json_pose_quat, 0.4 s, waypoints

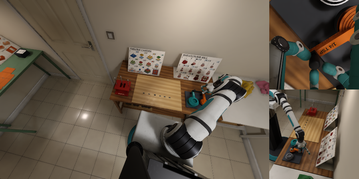R 651 -386 87, 0 1 -100, -13 99 1, 30, tips 0 -23 132, 102 -33 138, 14 18 132, -13 19 132, -104 -34 137. Base. Camera 5 204 964, 45 15 -88, 31 -95 0
{"arm": {"position": [0.651, -0.386, 0.087], "rotation": [0.002, -0.064, 0.998, 0.007], "gripper": 0.030, "thumb": [0.000, -0.023, 0.132], "index": [0.102, -0.033, 0.138], "middle": [0.014, 0.018, 0.132], "ring": [-0.013, 0.019, 0.132], "little": [-0.104, -0.034, 0.137]}, "base": [0.000, 0.000, 0.000]}

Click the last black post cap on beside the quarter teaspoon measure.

{"arm": {"position": [0.651, -0.387, 0.092], "gripper": 0.031, "index": [0.108, -0.035, 0.134], "ring": [-0.014, 0.019, 0.132], "little": [-0.112, -0.037, 0.130]}}
